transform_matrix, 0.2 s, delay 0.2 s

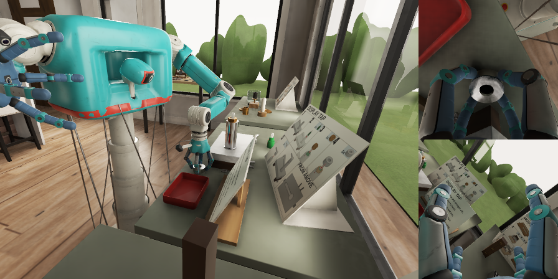R 355 -340 381, 70 71 -7, 71 -70 -4, 126, tips 0 -73 123, 72 0 123, 0 72 123, -72 0 123. L 336 96 15, 1 1 -100, -91 -41 -1, 44, tips 0 27 122, 31 0 123, 0 -30 123, -27 0 122. Base. Camera 754 -510 439, -49 79 -38, 84 54 4
right matrix: 0.075 0.710 0.700 0.355 0.025 -0.703 0.711 -0.340 0.997 -0.036 -0.070 0.381; gripper: 0.126; thumb: 0.000 -0.073 0.123; index: 0.072 0.000 0.123; middle: 0.000 0.072 0.123; ring: -0.072 0.000 0.123
left matrix: 0.415 -0.910 0.008 0.336 -0.910 -0.415 0.010 0.096 -0.005 -0.011 -1.000 0.015; gripper: 0.044; thumb: 0.000 0.027 0.122; index: 0.031 0.000 0.123; middle: 0.000 -0.030 0.123; ring: -0.027 0.000 0.122
base: 0.000 0.000 0.000

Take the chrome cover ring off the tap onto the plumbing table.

right matrix: 0.074 0.710 0.700 0.355 0.025 -0.703 0.711 -0.340 0.997 -0.035 -0.070 0.381
left matrix: 0.398 -0.917 0.033 0.336 -0.917 -0.399 -0.007 0.098 0.019 -0.028 -0.999 0.053; gripper: 0.064; thumb: 0.000 0.040 0.123; index: 0.041 0.000 0.123; middle: 0.000 -0.041 0.123; ring: -0.040 0.000 0.122
